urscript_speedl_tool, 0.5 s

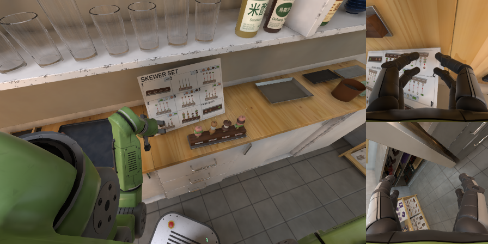R 641 563 -108, 43 66 -62, -70 67 24, 126, tips 18 -74 147, 18 74 147, -18 74 147, -18 -74 147. L -124 570 392, 19 86 48, -97 25 -5, 31, tips 18 23 147, 18 -23 147, -18 -23 147, -18 23 147. Base. Head 19 52. Camera 663, 0 79 61, 100 0 0

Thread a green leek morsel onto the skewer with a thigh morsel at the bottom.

speedl(in_tool([0.001, 0.000, -0.001, 0.00, 0.00, 0.00]), a=5) # right
rq_move(0) # right
set_thumb([0.000, 0.000, 0.000]) # right
set_index([0.000, 0.000, 0.000]) # right
set_middle([0.000, 0.000, 0.000]) # right
set_ring([0.000, 0.000, 0.000]) # right
speedl(in_tool([0.002, 0.270, -0.055, -0.04, -0.07, 0.21]), a=5) # left
rq_move(193) # left
set_thumb([0.000, 0.000, 0.000]) # left
set_index([0.000, 0.000, 0.000]) # left
set_middle([0.000, 0.000, 0.000]) # left
set_ring([0.000, 0.000, 0.000]) # left
set_base([0.000, 0.000, 0.000])
set_head([0.00, 0.00])
